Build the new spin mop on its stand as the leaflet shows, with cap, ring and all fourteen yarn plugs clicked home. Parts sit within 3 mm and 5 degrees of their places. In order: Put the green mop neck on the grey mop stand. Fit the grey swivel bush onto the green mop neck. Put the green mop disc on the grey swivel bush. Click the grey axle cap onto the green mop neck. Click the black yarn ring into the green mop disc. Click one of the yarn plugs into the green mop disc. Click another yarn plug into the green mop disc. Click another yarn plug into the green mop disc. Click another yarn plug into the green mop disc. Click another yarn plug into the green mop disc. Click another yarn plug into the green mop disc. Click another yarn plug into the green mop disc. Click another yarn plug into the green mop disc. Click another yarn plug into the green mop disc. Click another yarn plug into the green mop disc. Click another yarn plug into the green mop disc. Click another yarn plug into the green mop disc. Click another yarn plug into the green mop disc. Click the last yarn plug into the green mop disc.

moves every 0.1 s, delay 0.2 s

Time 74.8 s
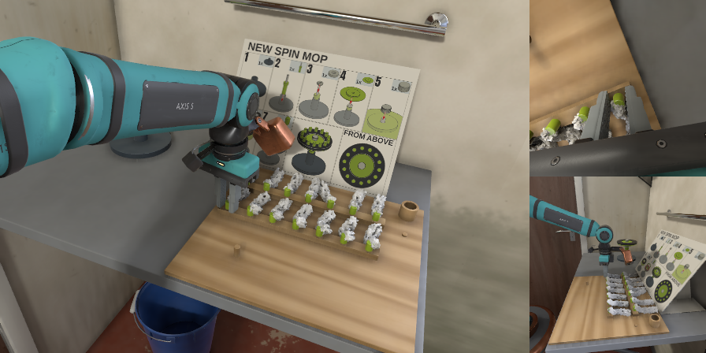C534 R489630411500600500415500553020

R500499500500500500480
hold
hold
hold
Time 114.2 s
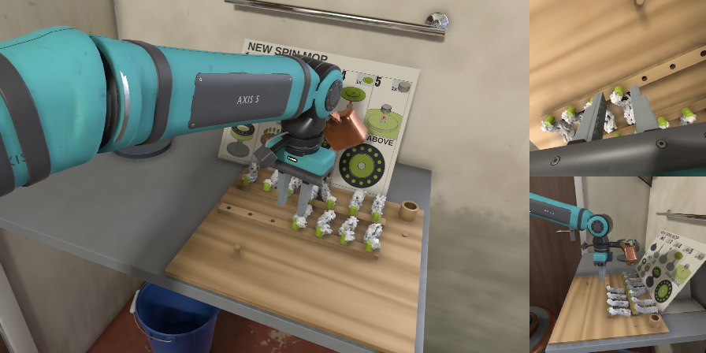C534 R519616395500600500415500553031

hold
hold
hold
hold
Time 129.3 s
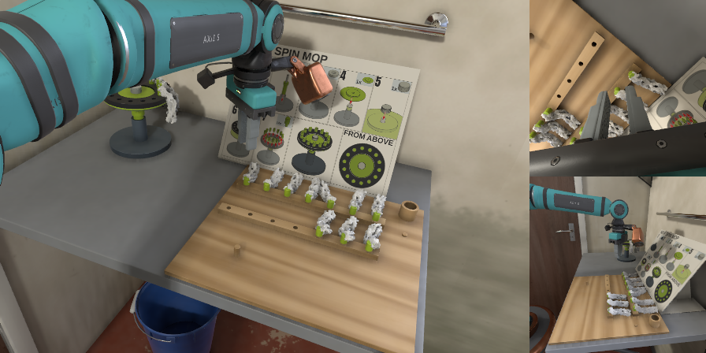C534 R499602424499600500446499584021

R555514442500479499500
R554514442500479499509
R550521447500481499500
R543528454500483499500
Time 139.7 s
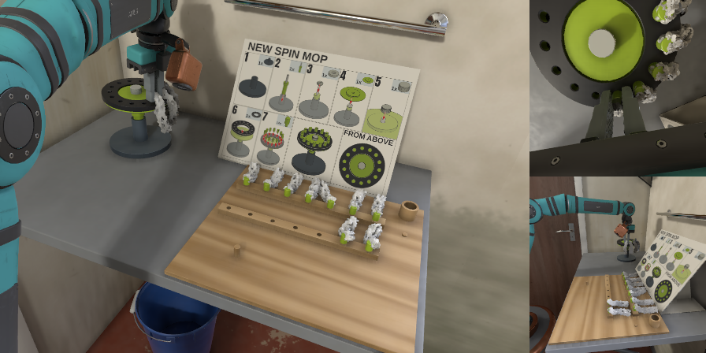C534 R440600472491599507558500582013

R500498501497498496500
R501496504497493495500
R502495506497487496500
R503495509498482497500
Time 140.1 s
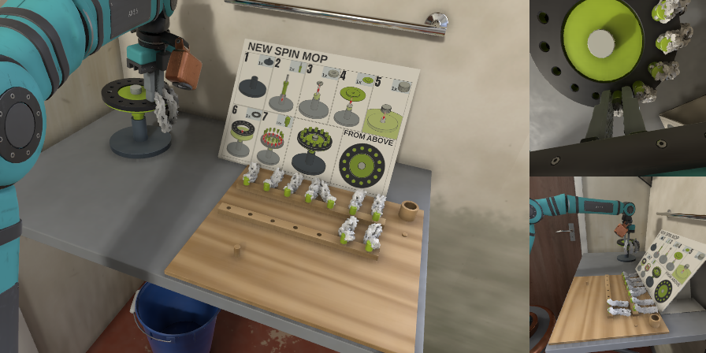C534 R440600472492600505557500582013

R504496510499479498500
R504497510500477499500
R504498510501478500500
R503498508501481500500
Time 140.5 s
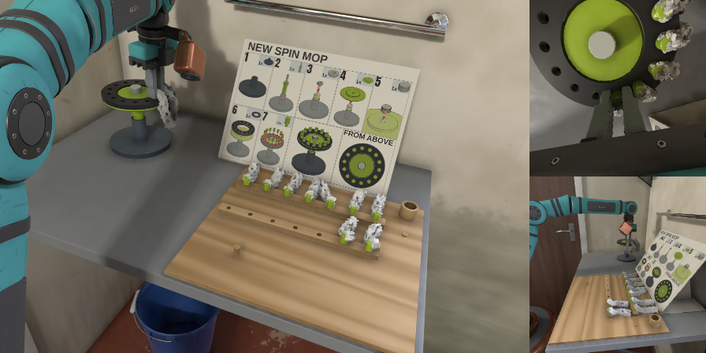C534 R441599475495600502544501590013

R503498506501486500500
R502498504500491500500
R501498502500495500510
R501498500500498500504
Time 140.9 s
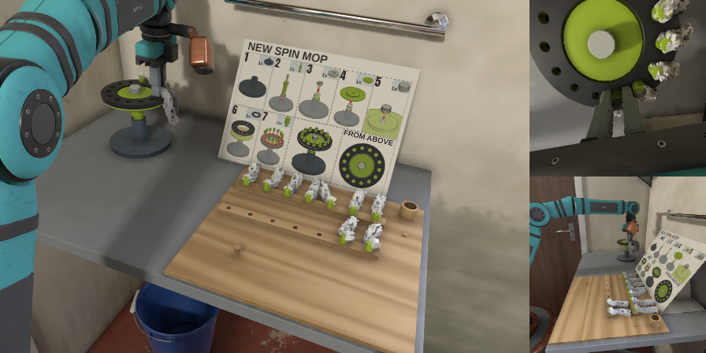C534 R441599478496600501524500597013

hold
hold
R501497499
R500489499
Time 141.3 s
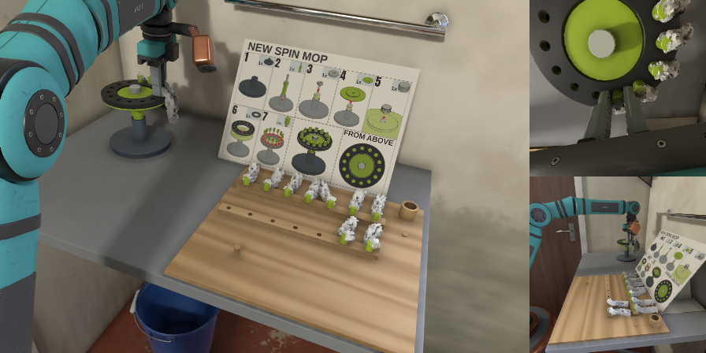C534 R442599479496600501520500598017

R503481498500499500500
R514474489500495499500
R529474479500491498500
R545481467500486497500
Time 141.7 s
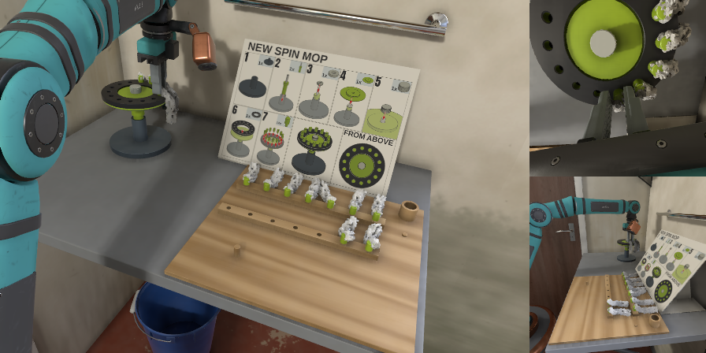C534 R442597479496600501520500598017

R555491458500483497500
R560500451500481497500
R561506447500480498500
R560509445500480498500
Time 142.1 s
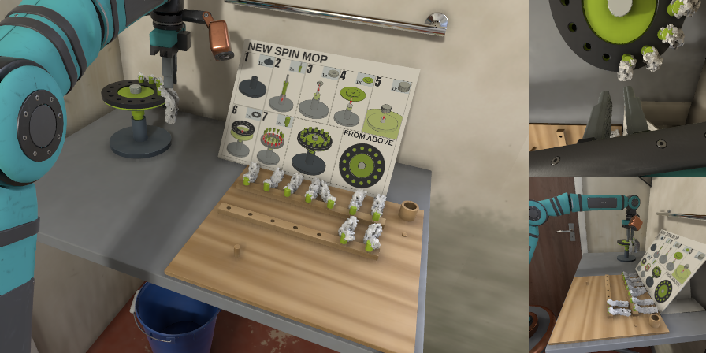C534 R452591471498600500508500600017

R559511444500480499500
R558512445500480499500
R557512444500480499500
R557511445500480499500
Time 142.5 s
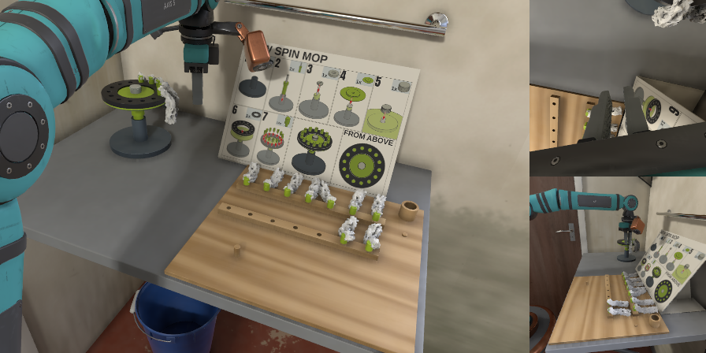C534 R470594455499600500488500599017

R557512444500480499505
R558512444500480500500
R558512444500480500500
R558512444500480500500
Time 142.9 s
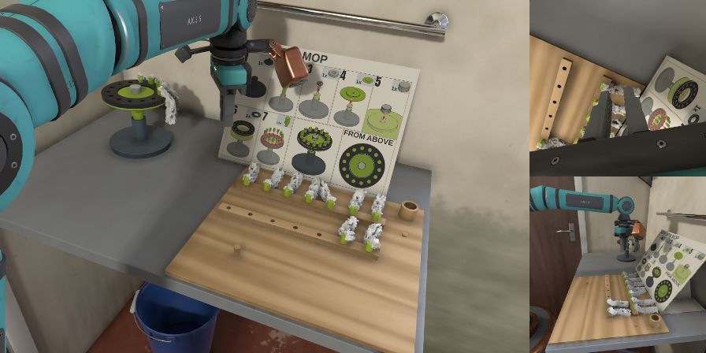C534 R487598439500600500467500594020

R557512444500480499500
R557512444500480499500
R557512445500480499504
R557511445500480499500
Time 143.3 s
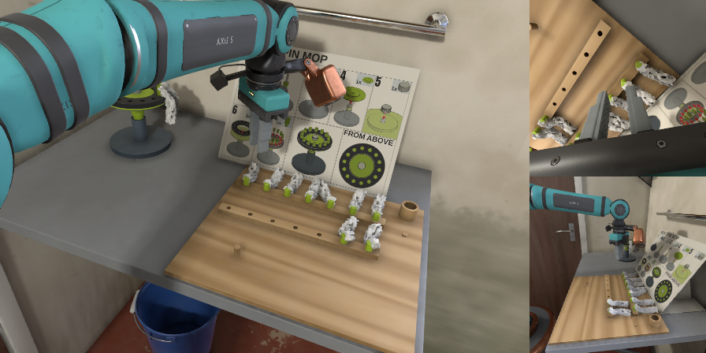C534 R505602422499600500448499585022

R557512445500480499500
R557512445500480499500
R556513445500480499504
R552519450500482499500
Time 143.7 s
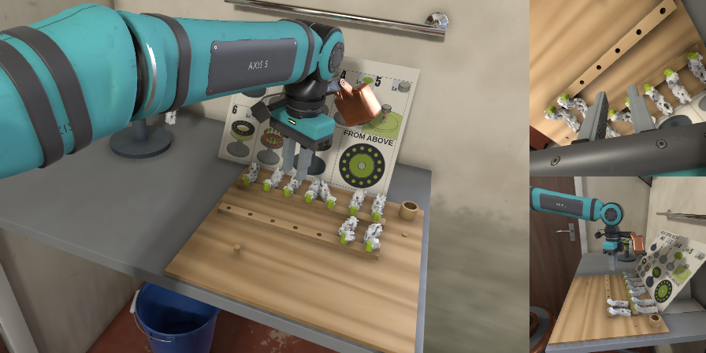C534 R522606406499600500431499572026

R544526456499484499500
R530530469499489499500
R517529482
R507520491
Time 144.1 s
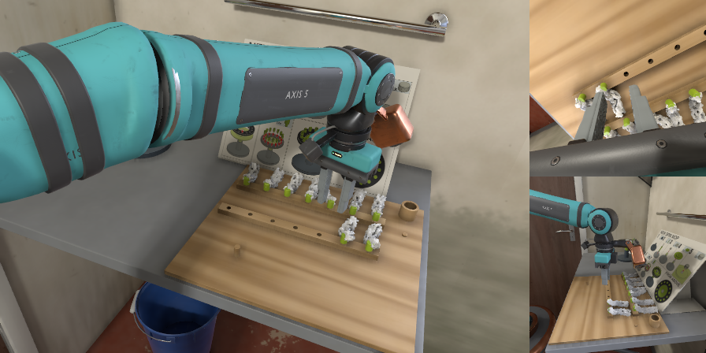C534 R538611390499600500418499557030

R502511496500499500500
hold
hold
hold
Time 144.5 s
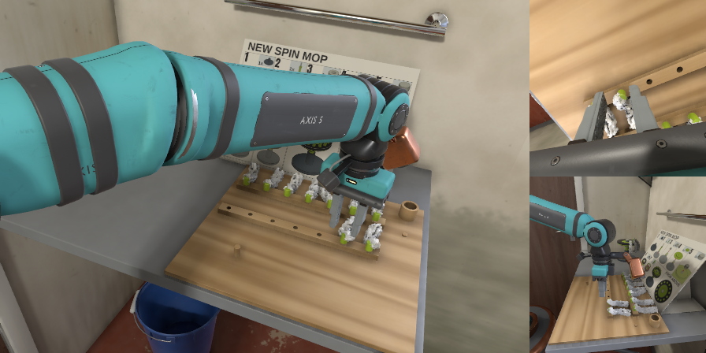C534 R543619386500600500415500553030

hold
hold
hold
R498498500
R497498501
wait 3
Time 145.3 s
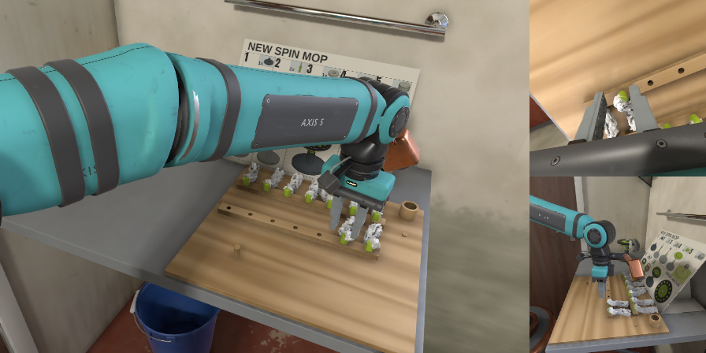C534 R543619386499600500415500553030

hold
R499505499
R499512499
R499521499
R499527500500500499495
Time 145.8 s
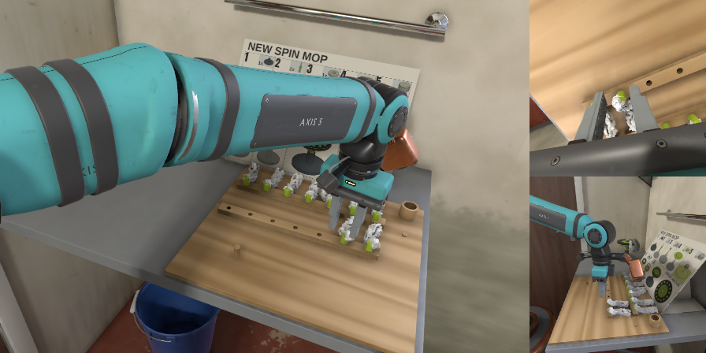C534 R542620386499600500415500553030

R502525504
R504520509500500500495
R507511513
R508505514
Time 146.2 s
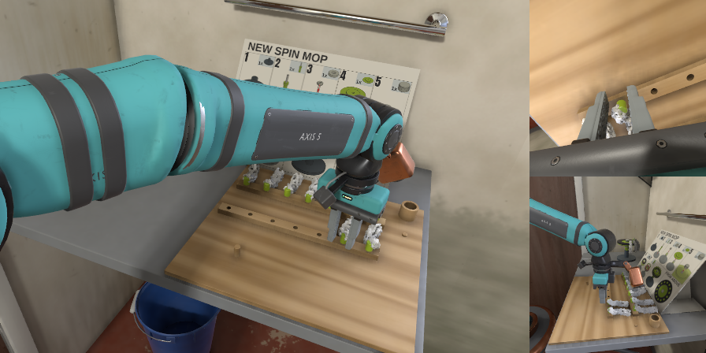C534 R543628386500600500415500553020

R506501511
hold
hold
R499498500
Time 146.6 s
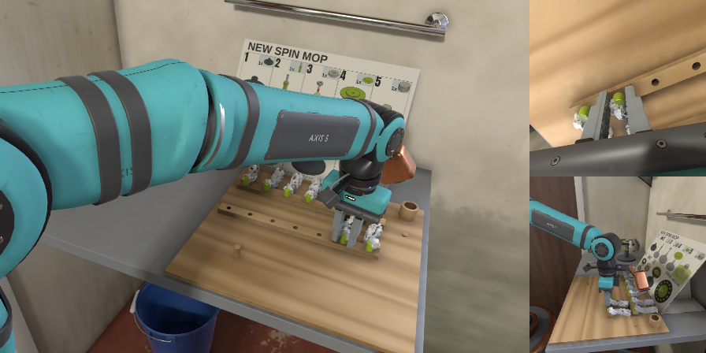C534 R545630390499600500415500553020

R499498499500500499480
hold
hold
hold
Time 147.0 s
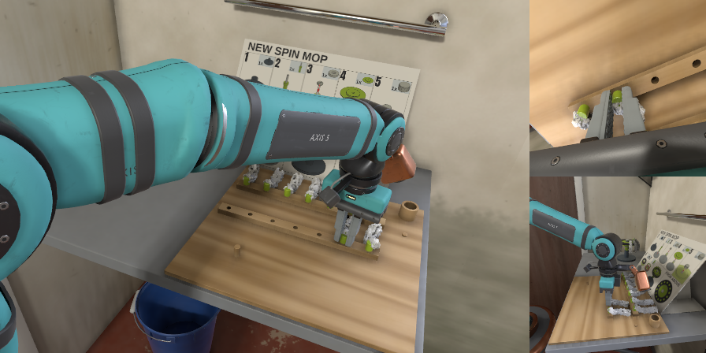C534 R545630391500600500415500553013

R499497500
R499489500
R499478500501501500500
R499461499501506500500
R498445499500512500500
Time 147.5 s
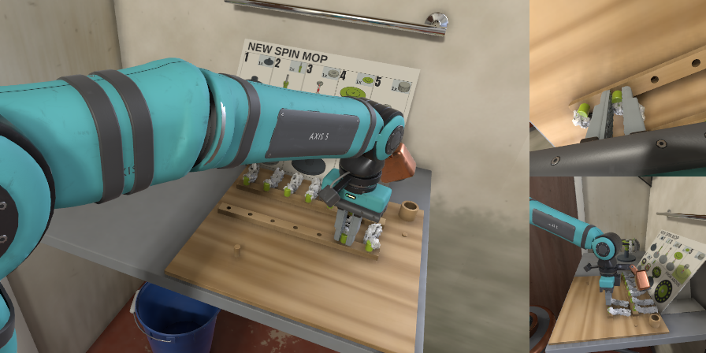C534 R545629391500600499415500553013

R496436502500519500500
R491433505500523500500
R482441513500526500500
R471452520500527500500
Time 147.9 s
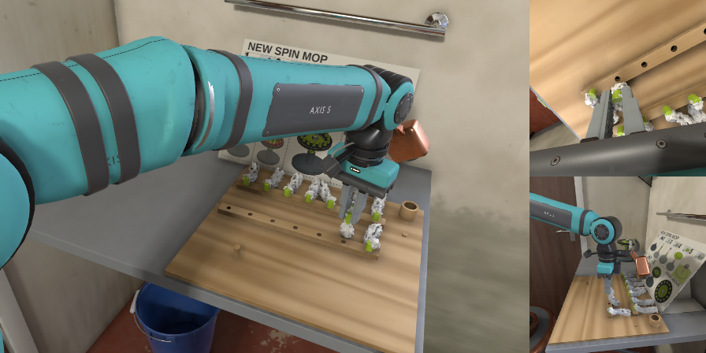C534 R545614391500600500422500563013

R460467529500527500500
R450478537500527500500
R443486542500527500500
R438492545500527501500
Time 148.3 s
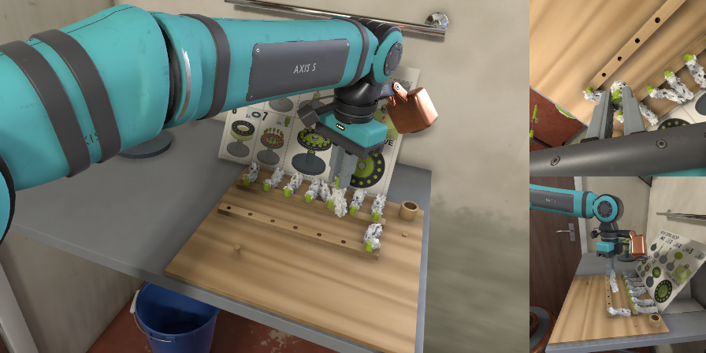C534 R537600397500600500443500582013

R436494547500527501500
R436496548500527501500
R436496548500528500500
R435496548500528500500
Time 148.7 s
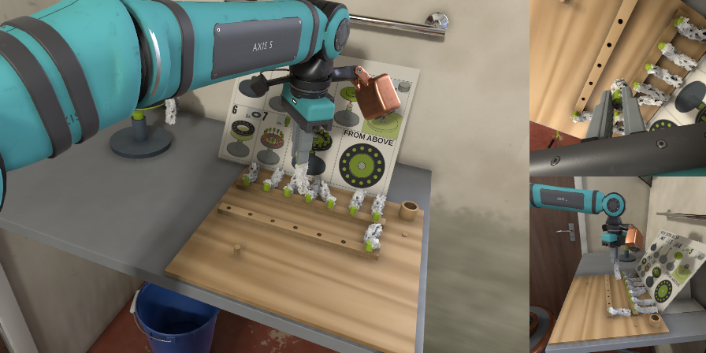C534 R519597411500600500468500595013

R435495547500527500500
R435495547501527501500
R435495548501527501500
R435496548501527501500
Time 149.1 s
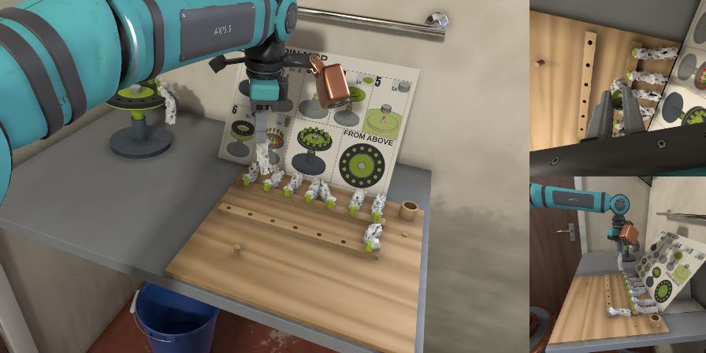C534 R500596426501600499497501600013

R435496548500527501500
R435496548500527501500
R436497548500527501500
R436497547500526500500
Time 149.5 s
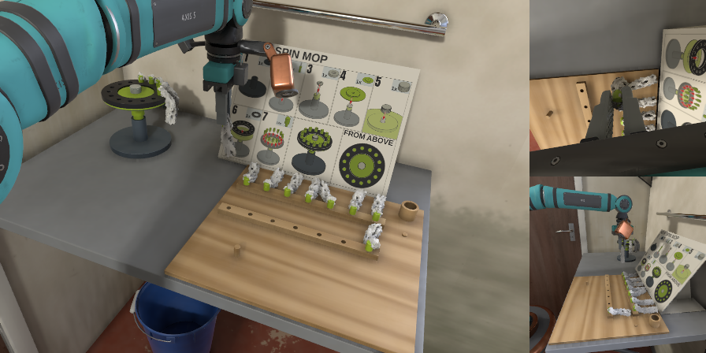C534 R481595441500600500525500597013

R440497544500522500500
R444497540500517500500
R451498535501512501500
R455498531501508501500
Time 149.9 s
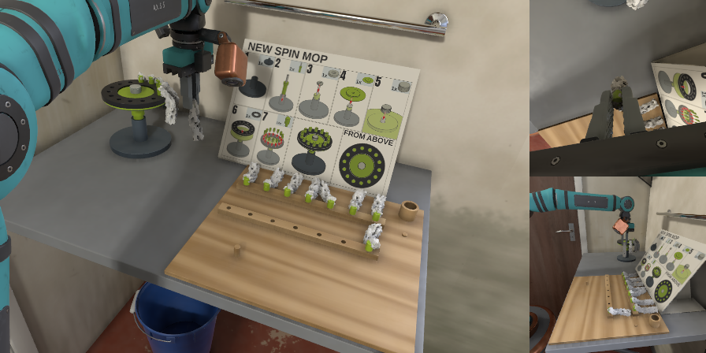C534 R463595455501600499549500587013

R458498529501505501500
R460498527
R464499524
R471499520
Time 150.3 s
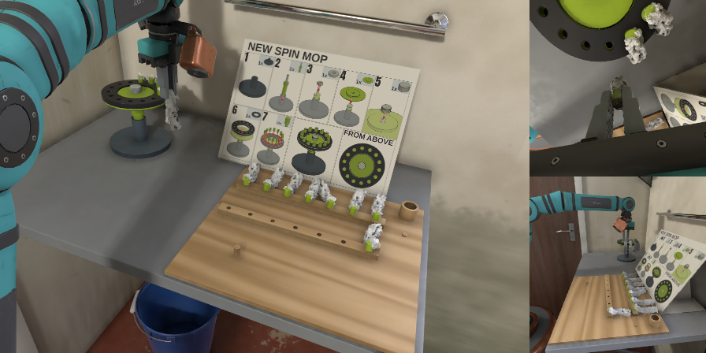C534 R449594465500600500557500582013

R481499512
R490498506
hold
hold
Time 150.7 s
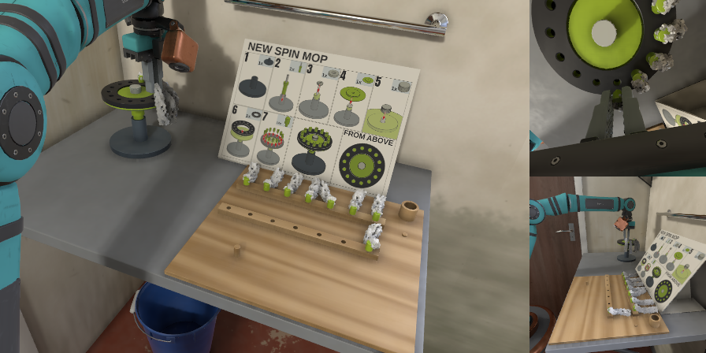C534 R440595471500600500557500582013

hold
hold
hold
R501499499
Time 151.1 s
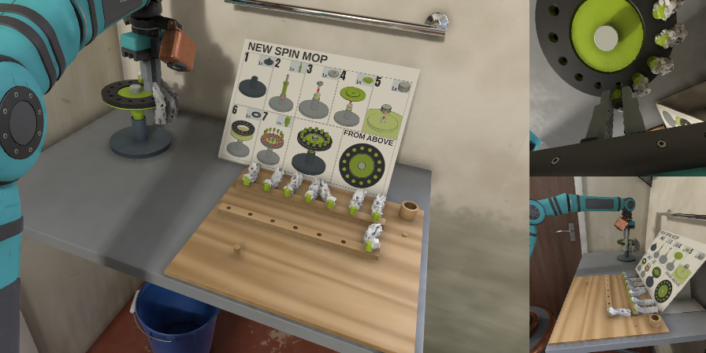C534 R440594472500600500557500582013

R502499499
hold
hold
hold
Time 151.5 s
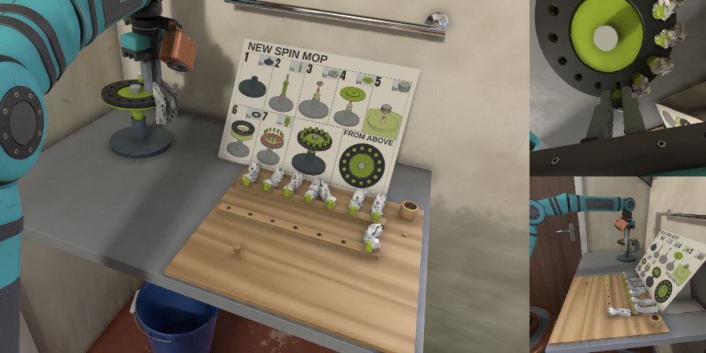C534 R440594472500600500557500582013

R501498498
hold
hold
hold
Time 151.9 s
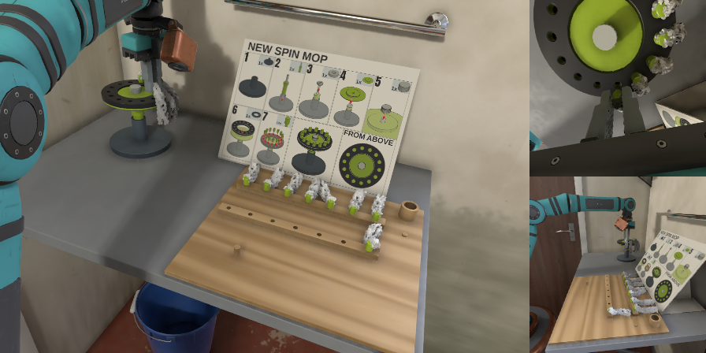C534 R440594472500600500557500582013

R499502501501501502500
R498505502502501503500
R498507502
R499508501502500502500
R500509500
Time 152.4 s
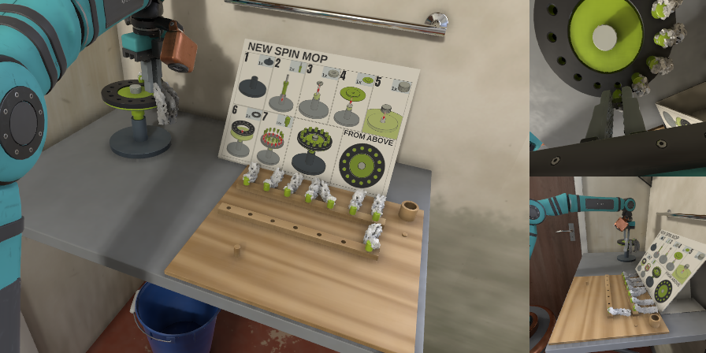C534 R440595472499600501558500582013

R500510499501500501500
R501510498502500502500
R502510498503500504500
R503510497503500504500
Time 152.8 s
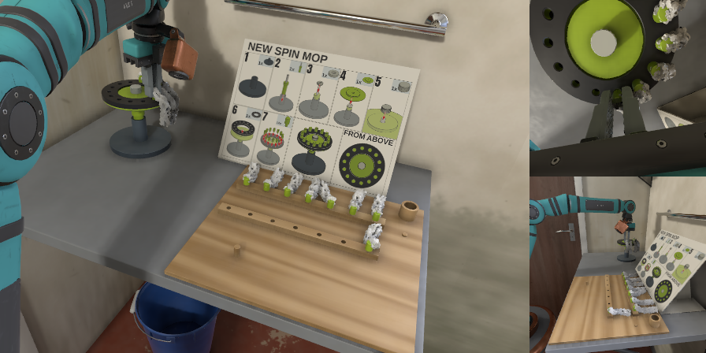C534 R439598473497600502558500582013

R503512498503500504500
hold
R502511499
hold
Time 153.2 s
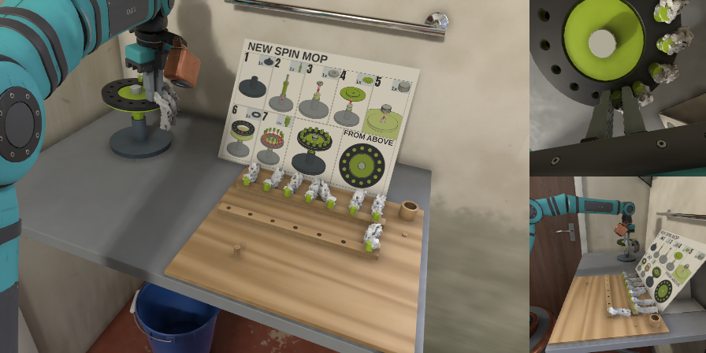C534 R440600472493600506558499582013

R502510500499500500500
hold
hold
hold
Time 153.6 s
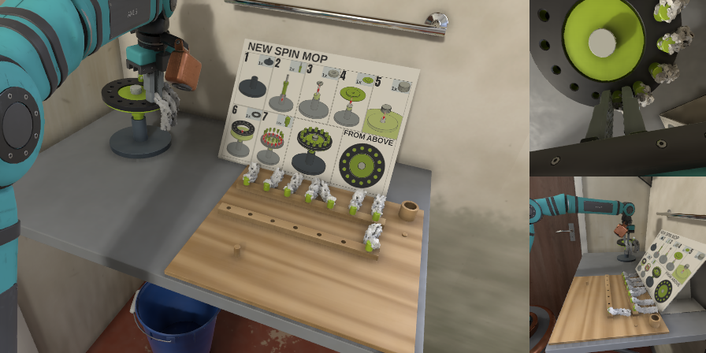C534 R440600472492599506558499582013

hold
R501509499
hold
R501506500499500498500
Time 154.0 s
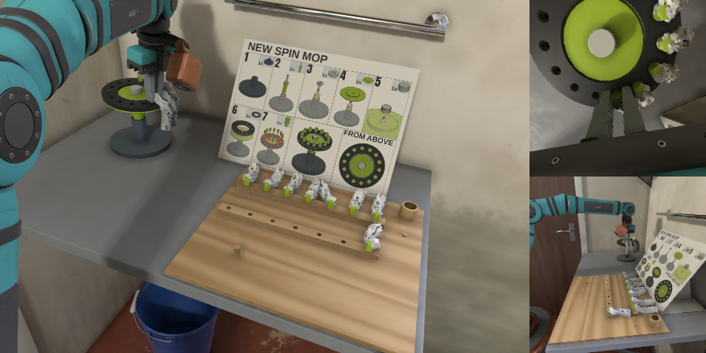C534 R440601472491599506558500582013

R500500501497499497500
R500497503497495495500
R501495505497490495500
R503495508498484496500
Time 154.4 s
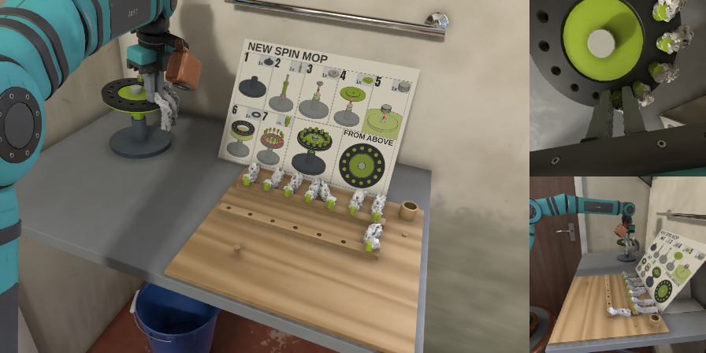C534 R440600472492600506558500582013

R504496509499480497500
R505497510499477498500
R504497511500476499500
R504498510500479500500
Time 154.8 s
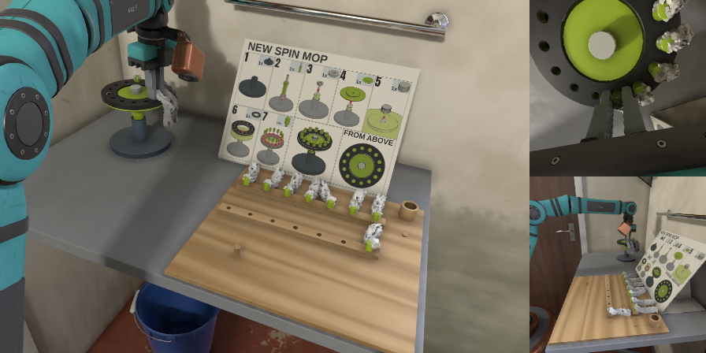C534 R440600474496600502546500589013

R503498508501483500500
R502498505501489500500
R501498502501494501510
R501498500500497500504
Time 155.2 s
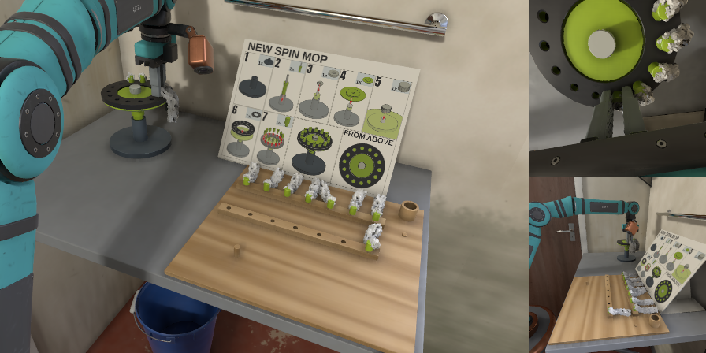C534 R442599478497600500525501597013

hold
hold
hold
R500493499
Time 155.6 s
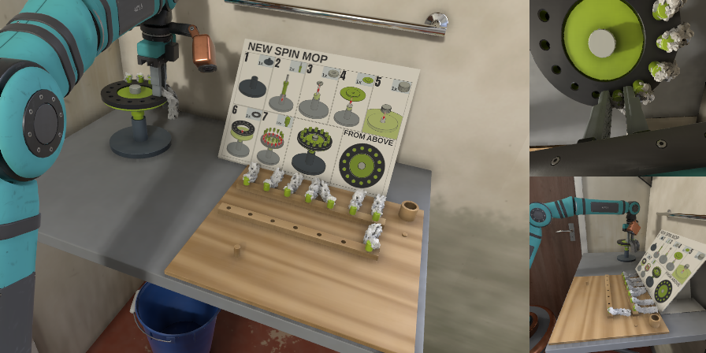C534 R442599478497600500519500598017

R500484499
R509477493500498500500
R522473484500494499500
R539478472500489498500
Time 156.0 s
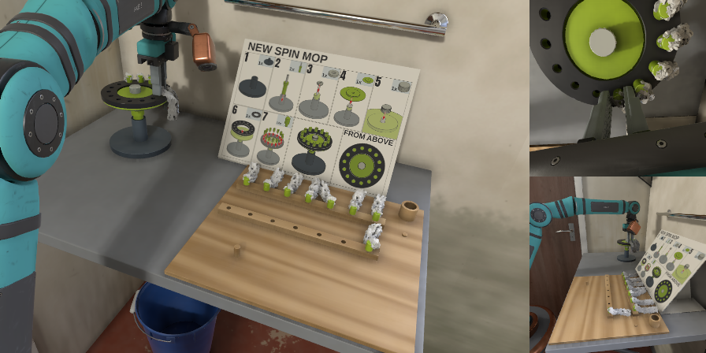C534 R442598479497600500519500598017

R552486462500485497500
R558496455500483497500
R561503450500482498500
R561507448500482499500
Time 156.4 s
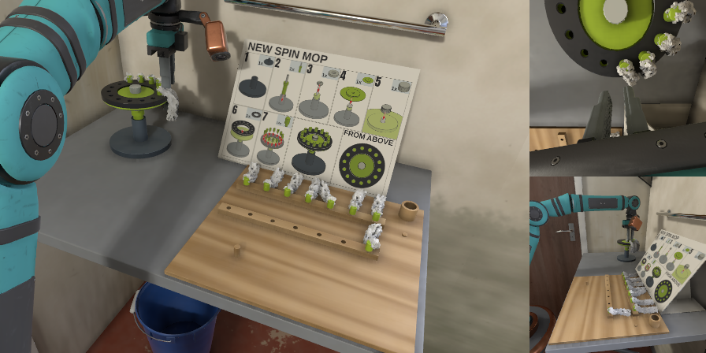C534 R450592473498600500511500599017

R561509447500482499500
R560510447500482499500
R560510447500482499500
R559511446500481499500
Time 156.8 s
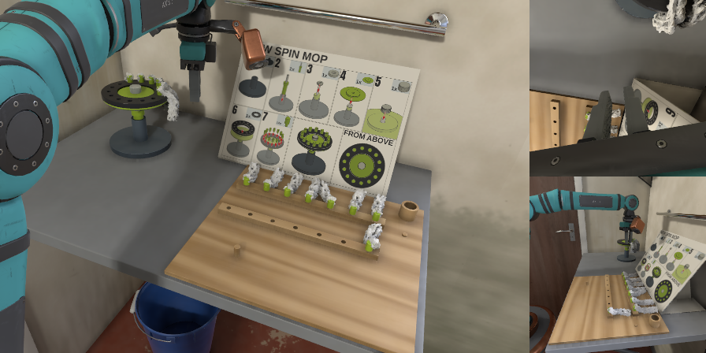C534 R468593458499600500492500600017

R560510446500481500504
R559510446500481500500
R559510447500482500500
R559511447500482499500
